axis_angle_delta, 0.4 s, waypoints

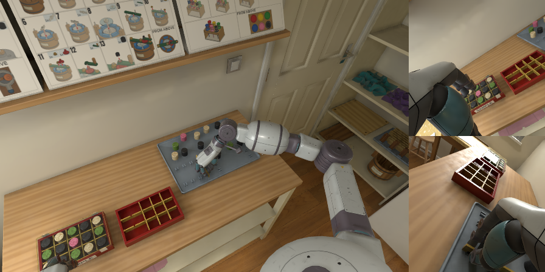R 751 -102 36, 0 -1 -100, 0 100 -1, 1, tips 21 46 154, 34 67 156, 9 67 156. L 425 450 331, 0 -1 -100, -100 -1 0, 119, tips 21 14 152, 30 -130 154, 6 -130 154. Base. Camera 199 222 1024, 58 -32 -75, -47 -88 1

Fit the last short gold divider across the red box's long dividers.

right position: 0.0 0.0 1.6; gripper: 0.0; thumb: 0.2 1.9 -0.8; index: -0.2 -0.9 -0.4; middle: -0.1 -0.7 -0.5
left position: 0.0 0.0 0.0
base: 0.0 0.0 0.0
